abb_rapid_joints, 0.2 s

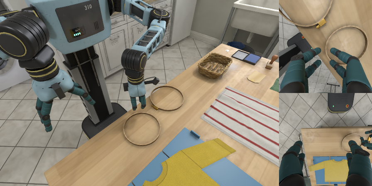R joints 104 58 -90 102 -80 100 135, 469 -263 233, 0 0 -100, 0 100 0, 112, tips 19 -66 131, 19 66 131, -19 66 131, -19 -66 131. L joints 78 10 -86 78 -102 88 36, 486 -18 72, 1 -1 -100, 85 -52 2, 22, tips 19 19 131, 19 -19 131, -19 -19 131, -19 19 131. Torso joints 749. Camera 815 -283 569, -53 45 -71, 68 74 -4
T_ROB_R: MoveAbsJ [103.6,57.9,-89.6,102.1,-80.4,100.1,135.0], vmax, fine, tool0;
T_ROB_R: g_MoveTo 111.7;
T_ROB_R: Set_thumb [18.6,-65.8,131.2];
T_ROB_R: Set_index [18.6,65.7,131.2];
T_ROB_R: Set_middle [-18.6,65.7,131.2];
T_ROB_R: Set_ring [-18.6,-65.7,131.2];
T_ROB_L: MoveAbsJ [78.4,10.0,-86.4,78.1,-102.2,88.3,36.5], vmax, fine, tool0;
T_ROB_L: g_MoveTo 21.9;
T_ROB_L: Set_thumb [18.6,19.1,130.8];
T_ROB_L: Set_index [18.6,-18.9,131.1];
T_ROB_L: Set_middle [-18.6,-19.0,131.1];
T_ROB_L: Set_ring [-18.6,19.2,131.3];
Set_torso [748.7];

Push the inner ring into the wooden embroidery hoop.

T_ROB_R: MoveAbsJ [103.6,57.9,-89.6,102.1,-80.4,100.1,135.1], vmax, fine, tool0;
T_ROB_L: MoveAbsJ [76.4,9.0,-87.9,75.8,-103.9,85.6,35.5], vmax, fine, tool0;
T_ROB_L: Set_index [18.6,-19.5,131.5];
T_ROB_L: Set_middle [-18.6,-19.5,131.5];
T_ROB_L: Set_ring [-18.6,18.8,131.5];
